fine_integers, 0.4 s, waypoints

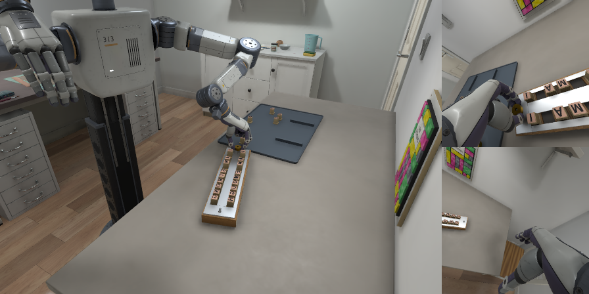R 469 -328 1262, 0 0 -100, 100 0 0, 96, tips 15 -12 123, 21 106 124, 4 106 125, -13 107 122, -28 104 102. L 479 213 913, 0 0 -100, -67 -74 0, 19, tips 16 -30 124, 24 -63 125, 6 -65 125, -10 -40 66, -22 -39 59. Base. Camera 1046 -487 1434, -59 63 -50, 73 69 1
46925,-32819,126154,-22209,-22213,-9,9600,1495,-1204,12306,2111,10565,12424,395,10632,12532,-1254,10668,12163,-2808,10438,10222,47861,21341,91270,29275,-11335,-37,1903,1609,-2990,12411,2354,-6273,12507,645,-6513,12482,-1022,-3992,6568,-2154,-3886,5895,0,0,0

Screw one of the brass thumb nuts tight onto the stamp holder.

46929,-32787,126142,-22214,-22213,0,9600,1492,-1200,12307,2112,10562,12425,393,10631,12533,-1256,10666,12164,-2809,10436,10223,47747,21402,91370,25074,-18869,49,403,1604,-4375,12016,2274,-5652,12355,643,-5896,12305,-1013,-3983,6045,-2023,-3988,5473,8,-52,0
